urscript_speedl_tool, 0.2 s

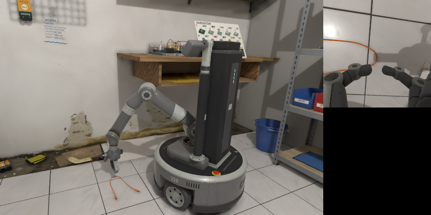R -314 866 1342, -2 100 4, -49 -5 87, 22, tips 0 -24 158, 30 125 156, 0 21 160, -30 125 157. Base. Camera 928, 1 28 96, 100 -3 0

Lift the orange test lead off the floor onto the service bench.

speedl(in_tool([-0.010, 0.005, 0.029, 0.03, -0.01, -0.07]), a=5)
rq_move(218)
set_thumb([0.000, 0.000, 0.000])
set_index([0.000, 0.000, 0.000])
set_middle([0.000, 0.000, 0.000])
set_ring([0.000, 0.000, 0.000])
set_base([0.000, 0.000, 0.00])
